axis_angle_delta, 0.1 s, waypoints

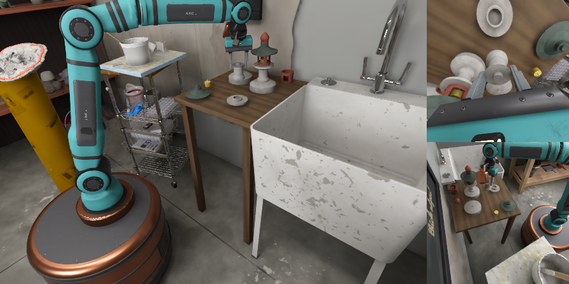R 745 -231 979, 11 13 -99, -77 64 0, 53. Camera -43 -983 1326, 52 64 -57, 74 -67 -7

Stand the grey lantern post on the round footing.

position: 11.3 10.8 -1.4; rotation: 0.19 -0.11 -0.98 0.6; gripper: 4.3
